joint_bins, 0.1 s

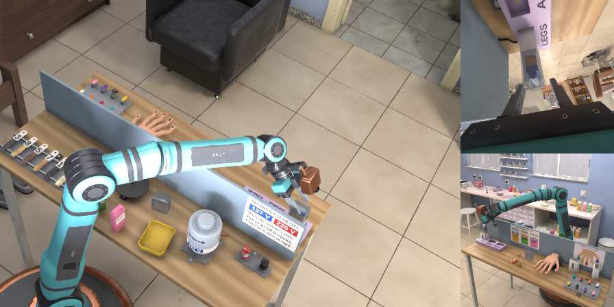R joints 35 9 93 -41 58 72, 625 -539 164, 1 -68 -73, 100 0 1, 51. Base. Camera -483 -758 1583, 61 27 -75, 53 -84 13

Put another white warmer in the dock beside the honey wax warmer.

126 125 128 133 130 122 117 128 128 128
